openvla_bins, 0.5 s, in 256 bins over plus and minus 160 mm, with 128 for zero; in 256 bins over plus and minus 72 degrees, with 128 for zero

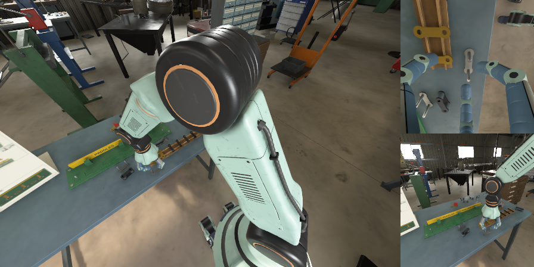R -216 144 621, 0 62 79, 16 78 -61, 55, tips 0 -56 148, 23 10 146, -23 11 147. Base. Head -28 52. Camera 642, 0 -62 -79

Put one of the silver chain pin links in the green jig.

117 134 123 128 128 128 80 128 142 128 124 128 128 131 127 128 128 128 128 128 128
